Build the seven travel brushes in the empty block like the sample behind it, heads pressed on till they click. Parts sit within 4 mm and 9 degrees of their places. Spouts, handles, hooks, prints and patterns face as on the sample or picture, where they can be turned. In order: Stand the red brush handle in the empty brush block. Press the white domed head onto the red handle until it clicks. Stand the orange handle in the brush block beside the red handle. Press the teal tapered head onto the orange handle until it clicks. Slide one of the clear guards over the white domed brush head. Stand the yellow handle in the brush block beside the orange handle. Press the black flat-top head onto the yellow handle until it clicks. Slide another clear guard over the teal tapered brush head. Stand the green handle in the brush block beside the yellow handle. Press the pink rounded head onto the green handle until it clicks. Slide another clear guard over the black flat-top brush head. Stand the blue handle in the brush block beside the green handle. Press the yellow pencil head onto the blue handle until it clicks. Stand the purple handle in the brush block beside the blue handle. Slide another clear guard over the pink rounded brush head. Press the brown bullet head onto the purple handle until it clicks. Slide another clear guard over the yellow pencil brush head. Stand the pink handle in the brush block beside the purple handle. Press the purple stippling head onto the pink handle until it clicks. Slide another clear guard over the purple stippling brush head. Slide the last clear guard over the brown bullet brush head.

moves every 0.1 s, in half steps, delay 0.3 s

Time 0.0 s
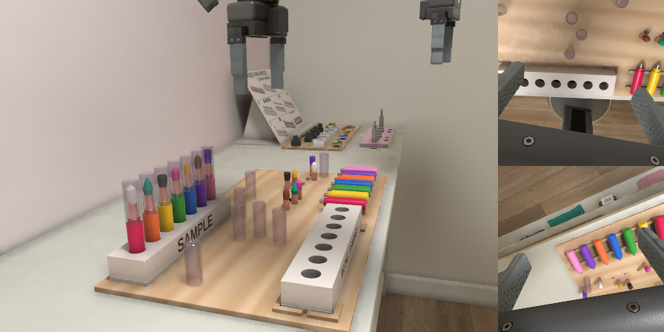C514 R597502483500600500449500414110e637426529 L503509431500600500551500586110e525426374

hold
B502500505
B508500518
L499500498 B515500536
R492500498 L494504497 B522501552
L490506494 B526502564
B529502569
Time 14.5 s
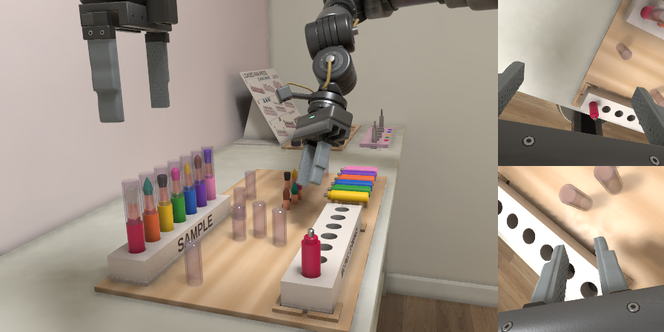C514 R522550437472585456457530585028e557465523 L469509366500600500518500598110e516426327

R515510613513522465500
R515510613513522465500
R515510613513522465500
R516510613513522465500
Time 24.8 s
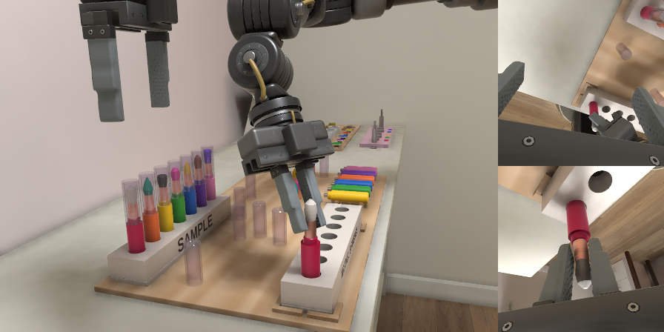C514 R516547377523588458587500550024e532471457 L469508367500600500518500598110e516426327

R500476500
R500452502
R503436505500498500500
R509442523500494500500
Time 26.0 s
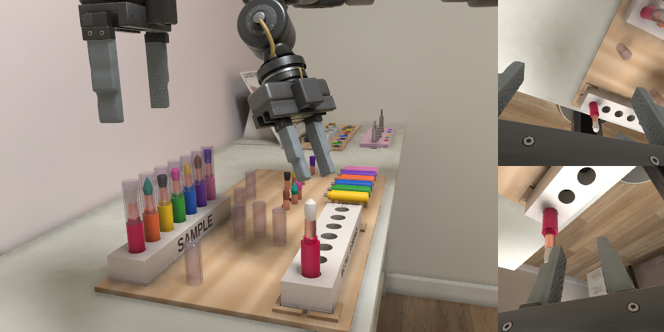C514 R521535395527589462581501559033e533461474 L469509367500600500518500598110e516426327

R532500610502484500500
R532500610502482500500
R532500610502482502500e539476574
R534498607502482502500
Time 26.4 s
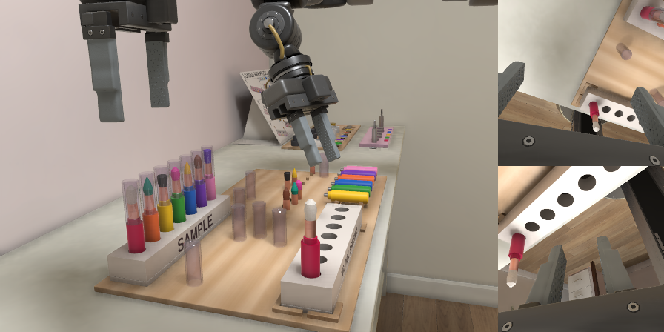C514 R527535416531589465574501567033e538459492 L469509366500600500518500598110e516426327

R534498607500484500500
R532500608500484500500
R532500610502484500500e549464560
R532500608502482502500e547462550
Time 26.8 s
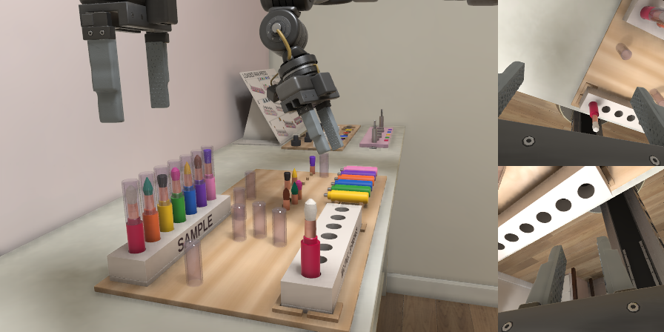C514 R534535438533589470565501576033e546456507 L469509367500600500518500598110e516426327

R532500608502482502500e549468549
R534502607502484500500e548482547
R534508609502484500500e550476545
R532524610502484500500e542482535
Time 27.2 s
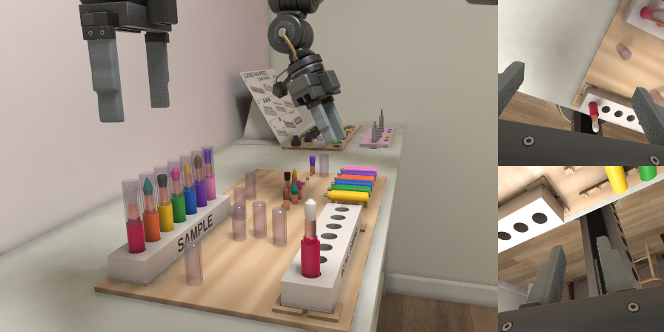C514 R540535459536590474557501582033e555450519 L469509367500600500518500598110e516426327

R529544606502484502500e537502533
R528566598502484502500
R528580590502484502500
R523586575502486502500
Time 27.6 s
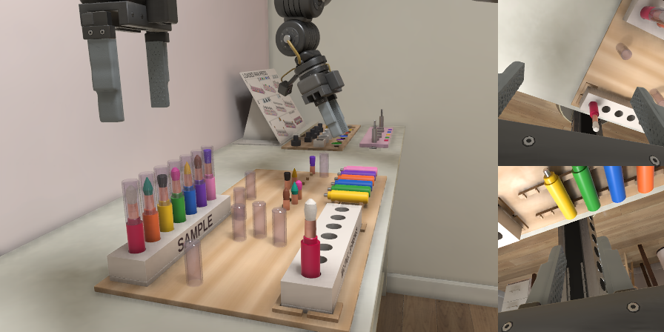C514 R546537480538590479547501588033e565446528 L469508367500600500518500598110e516426327

R517582556502488502500
R508562531
R505536513500496500500
R500514502
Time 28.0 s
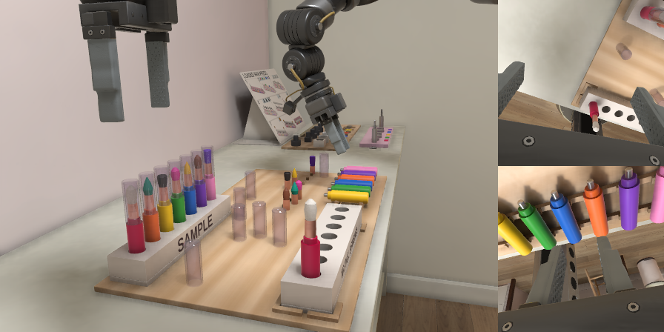C514 R551551497539590484538500592033e569453533 L469509367500600500518500598110e516426327

hold
hold
hold
R500506500
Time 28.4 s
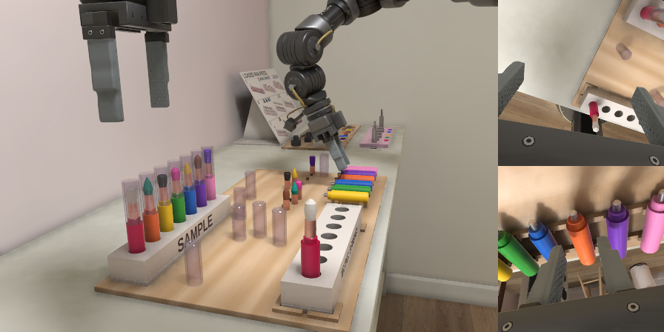C514 R553560502540590485535500594033e569458533 L469509367500600500518500598110e516426327

R500514498
R500530498
R500542500e493536497
R500538500e498538498
R502526500e500530502
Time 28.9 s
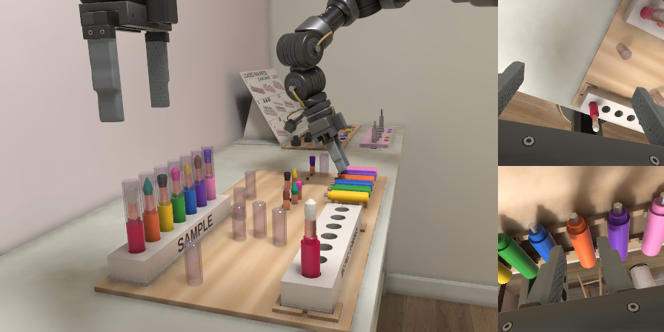C514 R553561502540590485535500594033e568459533 L469509367500600500518500598110e516426327

R500512500e502516502
hold
hold
R500498500500500500482
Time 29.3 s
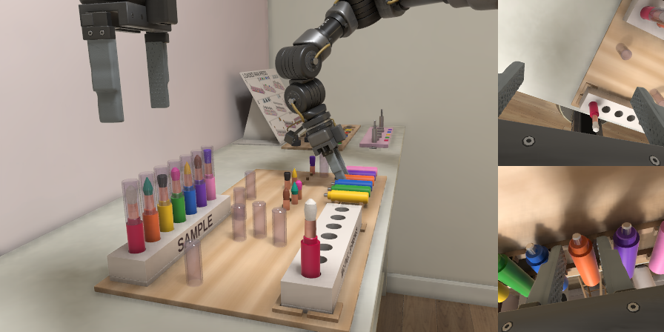C514 R553568502540590485535500594033e568465532 L469509367500600500518500598110e516426327

hold
hold
hold
R502498500
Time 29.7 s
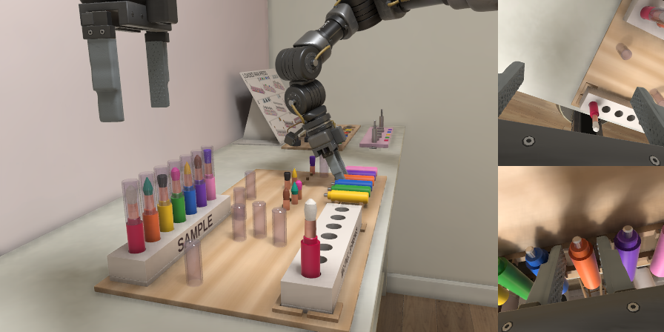C514 R553568501540590485535500594032e568466532 L469508367500600500518500598110e516426327

R502488500
R500476498500500502490
R496458491499496506500
R494446479496490513500
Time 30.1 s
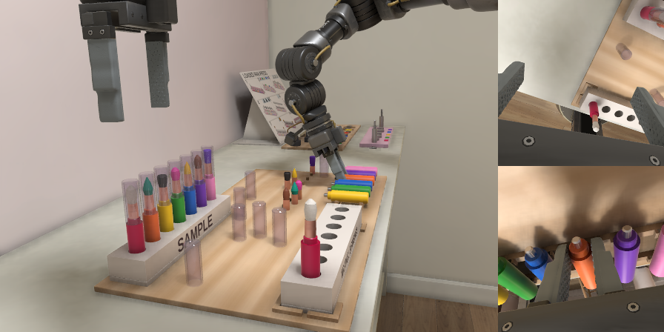C514 R553568502540590485535500594022e568466533 L469509367500600500518500598110e516426327

R487452456492484522500
R481464435487480529500
R476474419486478533500
R472476412487478535500e502488502
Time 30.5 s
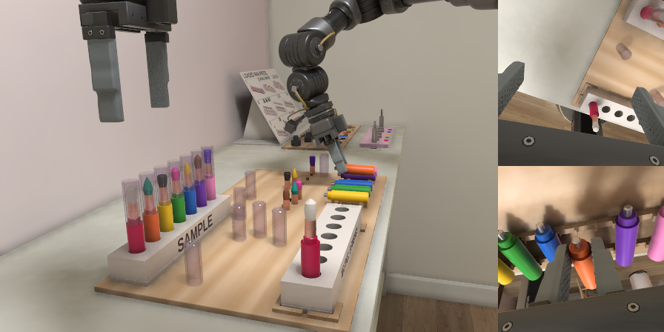C514 R552560499535593486531503595022e570462534 L469509367500600500518500598110e516426327

R473478407487476535500e493490493
R473476407486476533500
R473476407486476533500
R473476407486478533500
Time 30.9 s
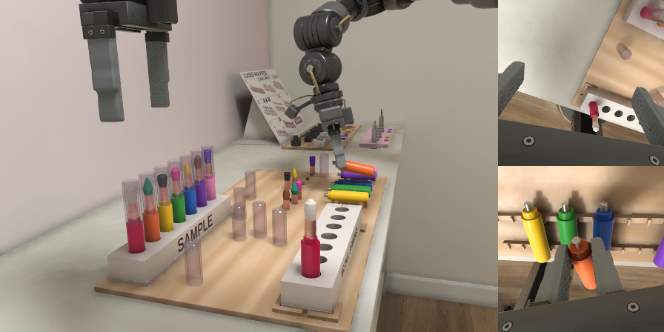C514 R547555484516597482514516598022e573459536 L469508367500600500518500598110e516426327

R473476407486478533500
R473476407487478535500
R473476407487476535500e468506474
R474476409489476535500
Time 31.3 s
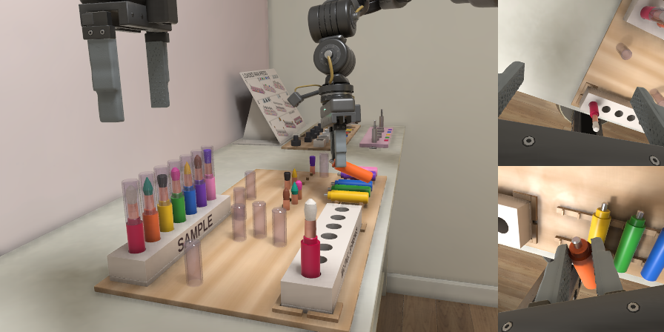C514 R542550466498597474494525597022e570459534 L469509367500600500518500598110e516426327

R474476409488476533500
R473478407486478533500
R473482407486478533500
R472484410487478535500
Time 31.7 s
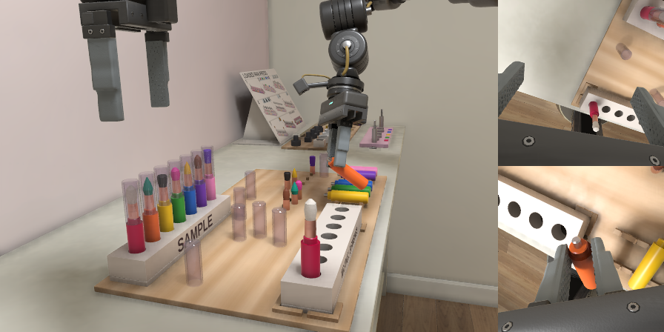C514 R537546448481592465472529592022e564460529 L469508367500600500518500598110e516426327

R474490409487476535500e474546473
R476494409487476535500
R474498409487476535500
R473498407487478535500
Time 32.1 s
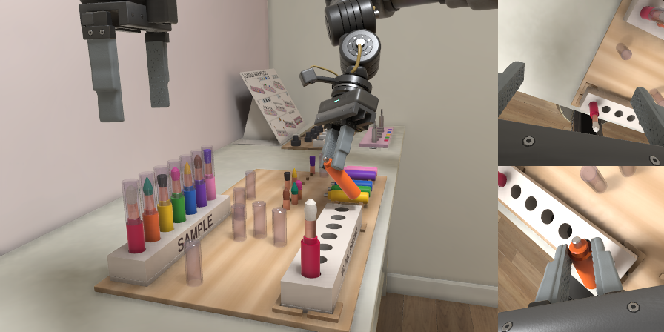C514 R531542430467582454452528583022e557466523 L469509367500600500518500598110e516426327

R473500407487476535500
R474500409486478533500
R474498409486476533500e501582465
R474498411487476535500e502578461
